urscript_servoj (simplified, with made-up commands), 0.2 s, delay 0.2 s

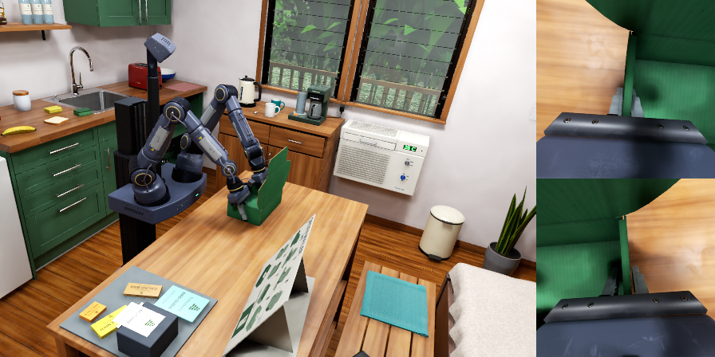R joints -40 38 -31 106 -20 21 32, 530 -108 29, 44 0 -90, 0 -100 0, 22. L joints -27 34 -17 107 -39 24 43, 530 130 23, 43 0 -90, -1 -100 0, 9. Torso joints 441. Base. Camera 1082 -1385 899, -31 84 -44, 92 39 10
right: servoj([-0.7024, 0.6626, -0.5361, 1.8484, -0.3575, 0.3718, 0.5575])
right: rq_move(204)
left: servoj([-0.4693, 0.5989, -0.2957, 1.8656, -0.6815, 0.4106, 0.7560])
left: rq_move(233)
set_torso([0.441])
set_base([0.000, 0.000, 0.0000])

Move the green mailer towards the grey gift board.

right: servoj([-0.6956, 0.6612, -0.5338, 1.8472, -0.3575, 0.3722, 0.5523])
left: servoj([-0.4783, 0.6300, -0.3237, 1.8746, -0.7022, 0.3593, 0.7860])
left: rq_move(237)
set_torso([0.440])
set_base([0.000, 0.000, 0.0002])
